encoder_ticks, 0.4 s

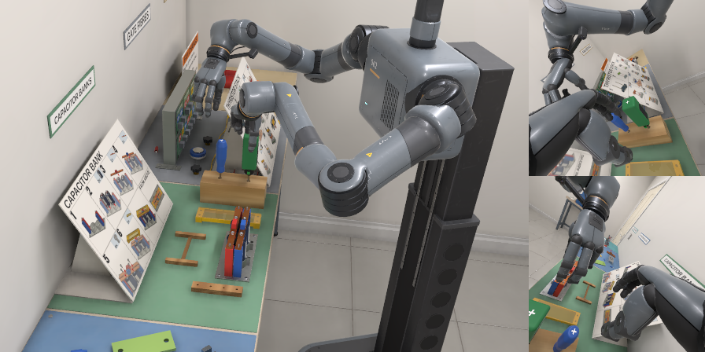R joints 4 55 10 124 88 -76 -25, 501 -266 301, 11 18 -98, 56 80 21, 59, tips 17 9 124, 27 84 125, 6 84 125, -13 40 66. L joints 61 34 -63 117 72 -56 0, 421 -151 264, -2 -13 -99, -3 99 -13, 62, tips 16 -8 123, 27 -86 125, 6 -87 125, -13 -40 66. Torso joints 804. Base. Camera 799 1281 1056, -25 -82 -52, -97 25 6
2099,2676,2162,3460,3053,1188,1767,59,17,9,124,27,84,125,6,84,125,-13,40,66,2739,2437,1336,3381,2871,1415,2053,62,16,-8,123,27,-86,125,6,-87,125,-13,-40,66,804,0,0,2048

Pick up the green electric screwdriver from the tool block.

2099,2675,2162,3461,3053,1188,1768,59,17,8,123,27,85,125,6,84,125,-13,40,66,2792,2269,1328,3217,3031,1414,1790,62,16,-8,123,28,-86,125,6,-86,125,-13,-40,67,804,0,0,2048
